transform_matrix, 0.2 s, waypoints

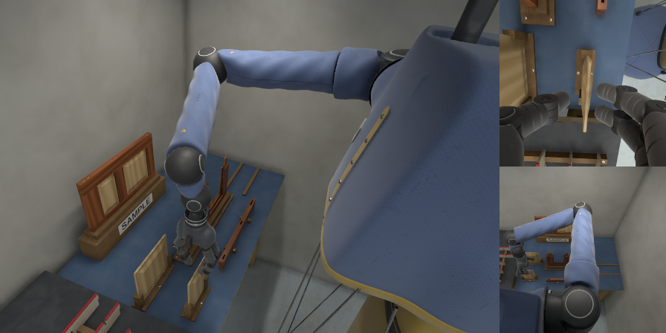R 492 89 205, 0 0 -100, -100 3 0, 31, tips 0 -27 176, 15 26 178, -15 27 178. Base. Camera 246 601 972, 19 -80 -58, -95 -30 11
matrix: -0.027 -1.000 -0.003 0.492 -1.000 0.027 0.000 0.089 0.000 0.003 -1.000 0.205; gripper: 0.031; thumb: 0.000 -0.027 0.176; index: 0.015 0.026 0.178; middle: -0.015 0.027 0.178
base: 0.000 0.000 0.000

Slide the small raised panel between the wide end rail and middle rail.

matrix: -0.026 -1.000 -0.005 0.485 -1.000 0.026 0.003 0.096 -0.003 0.005 -1.000 0.185; gripper: 0.025; thumb: 0.000 -0.026 0.176; index: 0.015 0.024 0.178; middle: -0.015 0.026 0.178
